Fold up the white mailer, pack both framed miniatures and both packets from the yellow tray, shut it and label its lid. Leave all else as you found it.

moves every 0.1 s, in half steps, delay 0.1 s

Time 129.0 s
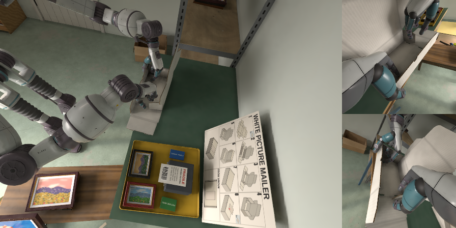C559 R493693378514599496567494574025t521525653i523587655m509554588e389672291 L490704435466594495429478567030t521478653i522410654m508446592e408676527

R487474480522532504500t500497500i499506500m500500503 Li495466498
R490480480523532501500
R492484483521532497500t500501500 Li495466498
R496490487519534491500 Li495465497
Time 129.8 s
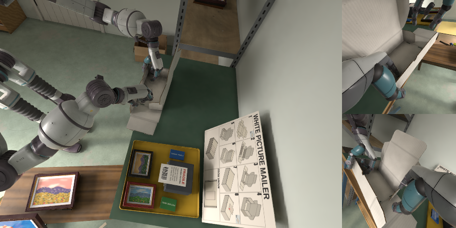C559 R487684373527595517590469532033t521521653i521595655m509554593e370683287 L489704435466594495429478567031t521478653i522408654m508446592e408676527

R506506495511532479500
R504506496511532476500 L499550501
R506506495511534476500 Li494464497
R507508496509534478500 Lt500500501
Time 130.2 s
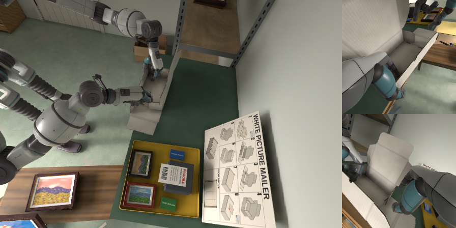C559 R487683371547587517587452505033t521521653i521595655m509554593e356698298 L489704435466594495429478567031t521478653i522408654m508446592e408676527

R509506498509532478500
R509508498508526482500 Li495464497
R507508499505516490500
hold
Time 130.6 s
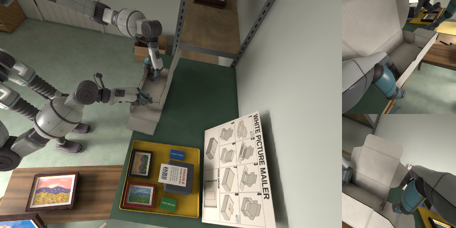C559 R487682370559579514581442488033t521521653i521595655m509554593e349706309 L489704435466594495429478567031t521478654i522408654m508446592e408676527

Li495464497
hold
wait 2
R514506501
R517506501
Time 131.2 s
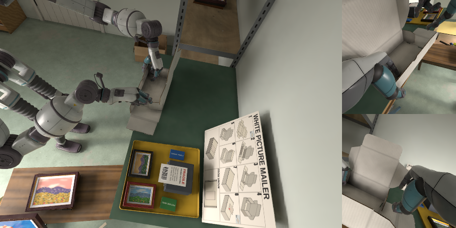C559 R487682370560579513580441487033t521521653i521595655m509554593e348708312 L489704435466594495429478567031t521478654i522408654m508446592e408676527

hold
R511508500
hold
hold
R529506496501502499500
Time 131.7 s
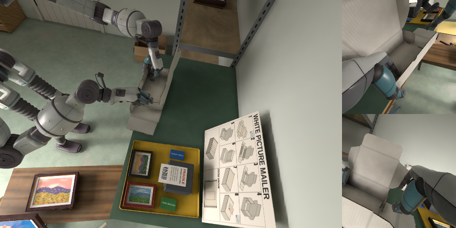C559 R488682370560579513580441487033t521521653i521595655m509554593e349708312 L489704435466594495429478567031t521478654i522408654m508446592e408676527

R547506492e525498507
R558506490503504497500e534496510
R560506491503504497500
R557506491503506497500
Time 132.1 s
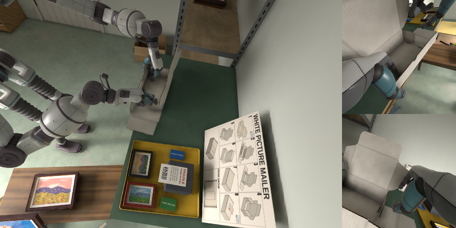C559 R495682369561578513579440485033t521521653i521595655m509554593e353708314 L489704435466594495429478567031t521478654i522408654m508446592e408676527

R554506491503506497500 Li495464497
R546506494
R531506496
R497506497504496504500
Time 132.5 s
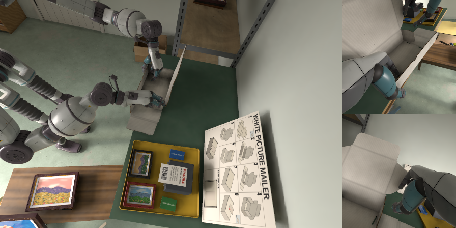C559 R504682367563576512577439481032t521521653i522593654m509554593e358708317 L489704435466594495429478567031t521478654i522408654m508446592e408676527

R462504500508490512500 Li495465498
R435502500511484517500i500502500e468478432
R425502501510480520500
R428506504513474523500
